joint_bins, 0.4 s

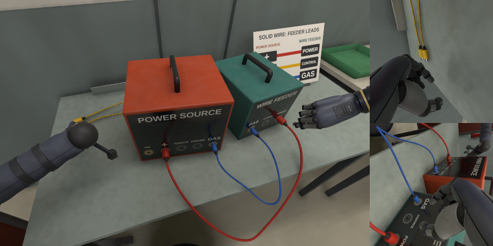R joints 75 92 -81 100 -50 63 53, 464 -424 192, 61 7 -79, -31 94 -15, 24, tips 15 20 124, 15 74 126, 7 43 74, -10 40 66, -21 40 59. L joints 41 49 -58 111 10 -98 20, 517 360 79, -7 75 -65, -97 9 21, 20, tips 15 -23 124, 15 -71 125, 6 -44 74, -10 -40 66, -22 -39 60. Torso joints 698. Base. Head -6 49. Camera 128 -8 607, 66 -7 -75, -10 -100 0

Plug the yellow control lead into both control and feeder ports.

128 128 128 128 128 128 128 63 128 128 128 128 128 128 128 128 128 128 128 128 128 128 128 151 94 140 45 112 140 143 51 128 128 128 128 128 128 128 128 128 128 128 128 128 128 128 128 128 128 128 128 128
